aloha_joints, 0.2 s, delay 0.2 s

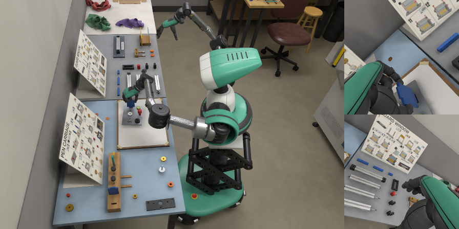R joints 124 93 -68 105 -87 98 -168, 404 -459 329, 0 1 -100, 100 0 0, 96, tips 15 -12 123, 21 106 124, 4 106 125, -13 107 122, -28 104 102. L joints 107 2 -100 78 62 -79 89, 575 -104 73, -1 -2 -100, -99 -15 2, 27, tips 15 -17 124, 15 -75 125, 6 -45 63, -11 -43 56, -22 -41 51. Torso joints 197. Base. Camera 241 1089 1286, 4 -68 -73, -99 -12 6
[1.875, 0.042, -1.742, 1.355, 1.089, -1.371, 1.555, 0.28, 0.015, -0.017, 0.124, 0.015, -0.075, 0.125, 0.006, -0.045, 0.063, -0.011, -0.043, 0.056, -0.022, -0.041, 0.051, 2.162, 1.625, -1.192, 1.830, -1.515, 1.707, -2.927, 1.00, 0.015, -0.012, 0.123, 0.021, 0.106, 0.124, 0.004, 0.106, 0.125, -0.013, 0.107, 0.122, -0.028, 0.104, 0.102, 0.197, 0.000, 0.000, 0.000]

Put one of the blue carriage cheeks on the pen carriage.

[1.861, 0.041, -1.750, 1.353, 1.076, -1.362, 1.562, 0.12, 0.017, -0.038, 0.120, 0.017, -0.054, 0.120, 0.006, -0.045, 0.063, -0.011, -0.043, 0.056, -0.021, -0.041, 0.052, 2.161, 1.626, -1.192, 1.830, -1.515, 1.707, -2.927, 1.00, 0.015, -0.012, 0.123, 0.021, 0.106, 0.124, 0.004, 0.106, 0.125, -0.013, 0.107, 0.122, -0.028, 0.104, 0.102, 0.197, 0.000, 0.000, 0.000]
